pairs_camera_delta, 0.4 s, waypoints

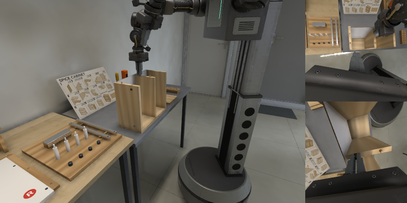R -81 -176 994, 2 91 41, 88 18 -44, 6. L -40 -266 729, -29 71 64, 70 -30 65, 0. Base. Camera 1279, -3 -91 -40

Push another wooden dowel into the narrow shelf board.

R: position x=-3 y=-18 z=-6 rotation rx=+0.0 ry=+0.2 rz=-0.4 grip=+10 | L: position x=-2 y=+0 z=+0 rotation rx=+0.0 ry=+0.2 rz=-0.1 grip=+1 | base forward=+0 left=+0 turn_left=+0.0
